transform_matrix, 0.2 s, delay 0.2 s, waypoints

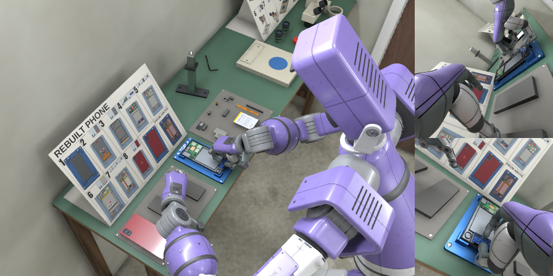R 447 17 22, 2 -1 -100, 100 -4 2, 5, tips 18 32 107, 18 60 108, 6 45 64, -10 42 58. L 520 194 58, 47 -27 -84, -31 84 -44, 55, tips 15 1 125, 15 -94 126, 6 -44 74, -10 -40 66. Base. Camera 87 708 1159, 32 -52 -79, -85 -53 0
right matrix: 0.040 0.999 0.022 0.447 0.999 -0.040 -0.005 0.017 -0.004 0.022 -1.000 0.022; gripper: 0.005; thumb: 0.018 0.032 0.107; index: 0.018 0.060 0.108; middle: 0.006 0.045 0.064; ring: -0.010 0.042 0.058
left matrix: -0.828 -0.309 0.467 0.520 -0.466 0.844 -0.267 0.194 -0.311 -0.439 -0.843 0.058; gripper: 0.055; thumb: 0.015 0.001 0.125; index: 0.015 -0.094 0.126; middle: 0.006 -0.044 0.074; ring: -0.010 -0.040 0.066
base: 0.000 0.000 0.000

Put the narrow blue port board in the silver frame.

right matrix: 0.052 0.998 0.022 0.447 0.999 -0.052 -0.006 0.017 -0.005 0.022 -1.000 0.019; gripper: 0.006; thumb: 0.018 0.031 0.107; index: 0.018 0.061 0.108; ring: -0.010 0.041 0.059
left matrix: -0.828 -0.309 0.467 0.519 -0.466 0.844 -0.267 0.194 -0.311 -0.439 -0.843 0.058; index: 0.015 -0.095 0.126
base: -0.001 -0.001 0.001
